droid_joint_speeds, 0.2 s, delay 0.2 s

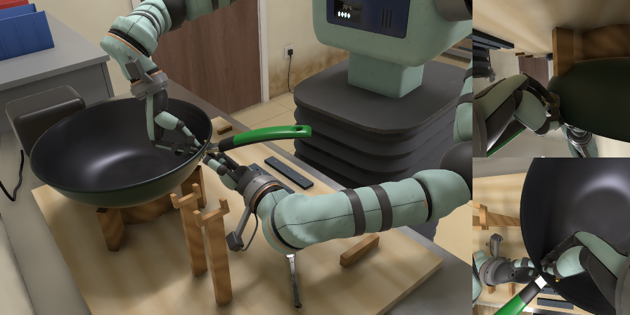R joints 70 40 -56 81 123 -92 128, 507 -32 1018, -42 78 -46, 44 -27 -86, 0, tips 11 35 104, 18 40 105, 3 38 104. L joints 39 22 -34 70 159 -76 150, 496 -21 1008, 34 -77 54, 63 61 47, 5, tips 15 -26 90, 15 -52 92, 6 -37 60. Torso joints 302. Base. Camera 831 484 1397, -52 -65 -56, -75 66 -7

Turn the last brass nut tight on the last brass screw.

[0.00, 0.00, 0.00, 0.00, 0.00, 0.00, 0.00, 1.00, 0.000, 0.000, 0.000, 0.000, 0.000, 0.000, 0.000, 0.000, 0.000, 0.00, -0.01, 0.00, 0.00, -0.01, 0.01, 0.00, 1.00, -0.005, 0.015, 0.000, -0.001, 0.015, 0.001, 0.000, 0.000, 0.000, 0.000, 0.000, 0.000, 0.00]
